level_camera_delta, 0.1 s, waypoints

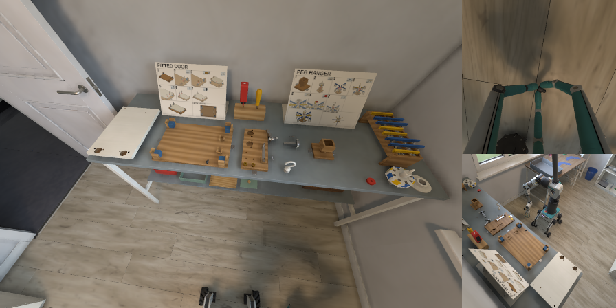R 365 1505 -302, 1 100 0, -46 1 -89, 9, tips 0 -9 198, 11 4 199, -12 4 199. Base. Camera 1541, 0 82 57, 100 1 0

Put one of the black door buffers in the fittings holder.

R518452518499501501491t500500500i495499498m505499498 B499499500
